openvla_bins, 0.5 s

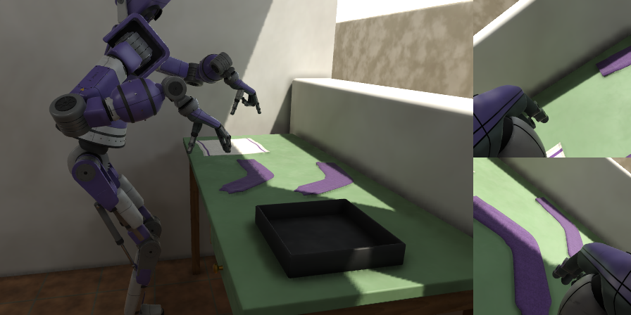R -91 -27 1167, -1 96 27, 96 -7 29, 96, tips 15 -12 123, 21 106 124, 4 106 125, -13 107 122. L 40 -191 1534, -1 96 27, -96 7 -29, 72, tips 15 12 123, 15 -106 124, 6 -44 74, -10 -40 66. Base. Camera 1230, 1 -96 -27

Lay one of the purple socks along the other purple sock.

128 128 128 128 128 128 255 128 128 128 128 128 128 128 128 128 128 128 128 128 128 128 128 128 128 190 128 128 128 128 128 128 128 128 128 128 128 128 163 64 76
